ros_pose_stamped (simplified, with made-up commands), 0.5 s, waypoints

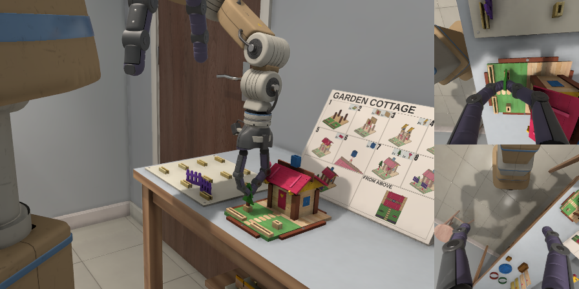R 346 -51 386, 0 0 -100, 0 100 0, 126, tips 0 -74 146, 0 74 147. L 305 430 56, -4 -5 -100, 58 81 -7, 0, tips 0 5 144, 0 -8 146. Base. Camera 536 -445 417, -32 91 -28, 94 34 3
right_pose: {position: {x: 0.3456, y: -0.0508, z: 0.3857}, orientation: {x: 0.000, y: -1.000, z: 0.001, w: 0.001}}
right_gripper: {position: 0.1261}
right_thumb: {thumb_x: 0.0000, thumb_y: -0.0744, thumb_z: 0.1461}
right_index: {index_x: 0.0000, index_y: 0.0736, index_z: 0.1467}
left_pose: {position: {x: 0.3054, y: 0.4301, z: 0.0556}, orientation: {x: -0.303, y: -0.952, z: 0.032, w: 0.010}}
left_gripper: {position: 0.0000}
left_thumb: {thumb_x: 0.0000, thumb_y: 0.0051, thumb_z: 0.1444}
left_index: {index_x: 0.0000, index_y: -0.0082, index_z: 0.1460}
base: {forward: 0.0000, left: 0.0000, turn_left: 0.000}

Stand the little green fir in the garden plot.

right_pose: {position: {x: 0.3458, y: -0.0503, z: 0.3859}, orientation: {x: 0.000, y: -1.000, z: 0.001, w: 0.000}}
left_pose: {position: {x: 0.3036, y: 0.4311, z: 0.0536}, orientation: {x: -0.303, y: -0.952, z: 0.028, w: 0.007}}
left_gripper: {position: 0.0031}
left_thumb: {thumb_x: 0.0000, thumb_y: 0.0098, thumb_z: 0.1447}
left_index: {index_x: 0.0000, index_y: -0.0120, index_z: 0.1465}
base: {forward: 0.0002, left: -0.0001, turn_left: 0.000}
